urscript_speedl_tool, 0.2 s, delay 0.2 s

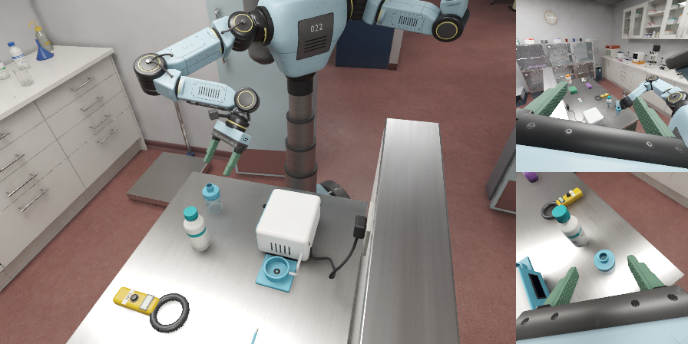R -176 608 756, -50 72 -48, -71 -1 71, 82. L 347 132 999, -76 7 -65, -62 25 75, 110. Camera 763, -6 65 76, 100 9 0

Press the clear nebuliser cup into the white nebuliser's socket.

speedl(in_tool([-0.045, 0.005, 0.145, 0.00, 0.00, 0.00]), a=5) # right
rq_move(65) # right
speedl(in_tool([0.000, 0.000, 0.000, 0.00, 0.00, 0.00]), a=5) # left
rq_move(0) # left
